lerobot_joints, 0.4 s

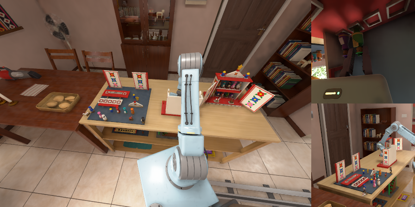R joints 20 49 -12 97 -9 91 156, 453 -168 85, -47 44 -76, -70 -72 1, 20. Torso joints 526. Base. Head -19 49. Camera 14 159 710, 62 -21 -76, -32 -95 0
{"j1.pos": 19.9, "j2.pos": 49.4, "j3.pos": -11.5, "j4.pos": 96.6, "j5.pos": -9.5, "j6.pos": 90.5, "j7.pos": 156.4, "grip.pos": 28, "t1.pos": 525.7, "forward.pos": 0.0, "left.pos": 0.0, "turn_left.pos": 0.0, "pan.pos": -18.9, "tilt.pos": 49.1}

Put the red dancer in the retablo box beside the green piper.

{"j1.pos": 20.1, "j2.pos": 47.7, "j3.pos": -11.9, "j4.pos": 94.7, "j5.pos": -12.0, "j6.pos": 95.0, "j7.pos": 155.3, "grip.pos": 28, "t1.pos": 525.8, "forward.pos": 0.0, "left.pos": 0.0, "turn_left.pos": 0.0, "pan.pos": -18.9, "tilt.pos": 49.1}
